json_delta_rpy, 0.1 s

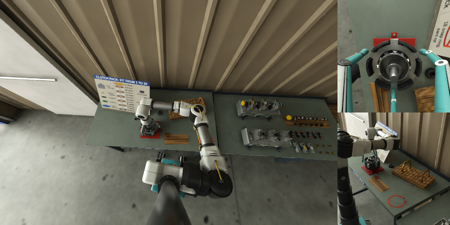R 341 246 93, 0 -1 -100, 93 -37 0, 169, tips 0 -91 199, 78 46 199, -79 46 199. Base. Camera 39 11 1115, 42 8 -91, 20 -98 0

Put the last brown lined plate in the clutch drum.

{"arm": {"position": {"x": 0.1, "y": -0.9, "z": 6.1}}}
